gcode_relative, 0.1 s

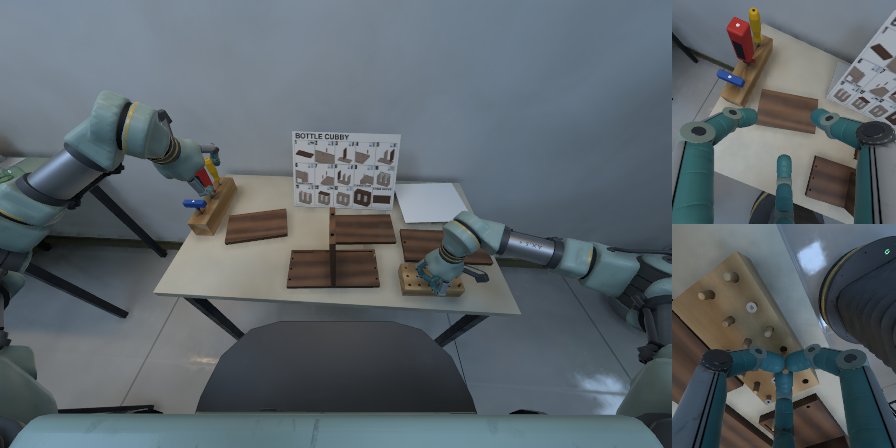R 412 -284 68, 0 0 -100, -48 88 0, 2, tips 0 -8 132, 9 5 132, -8 5 132. L 575 337 340, 60 10 -80, 65 -64 41, 64, tips 0 40 146, 35 -20 146, -35 -20 147. Base. Head 0 49. Camera 104 0 687, 66 0 -75, 0 -100 0

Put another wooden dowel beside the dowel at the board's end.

T1 G91 G1 X2.0 Y7.9 Z6.3 A0.0 B0.0 C0.0 S18.5
T2 G91 G1 X0.0 Y0.0 Z0.0 A0.0 B0.0 C0.0 S64.2
